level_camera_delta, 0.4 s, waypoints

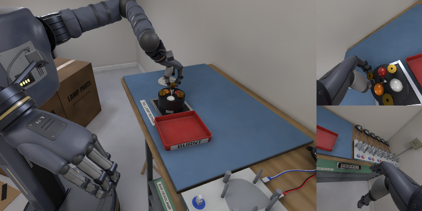R -132 289 195, 0 100 0, 98 0 -18, 96, tips 15 -12 123, 21 106 124, 4 106 125, -13 107 122, -28 104 102. L 67 392 691, 0 100 -2, -84 0 -54, 17, tips 15 -30 124, 24 -62 125, 6 -62 125, -10 -43 56, -22 -42 51. Base. Camera 497, 1 59 81, 100 -1 0

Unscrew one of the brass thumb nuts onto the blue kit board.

R500500500500500500500 L501500500501397502485t502486496i499506498m500507497r500500500l501501501 B500500500
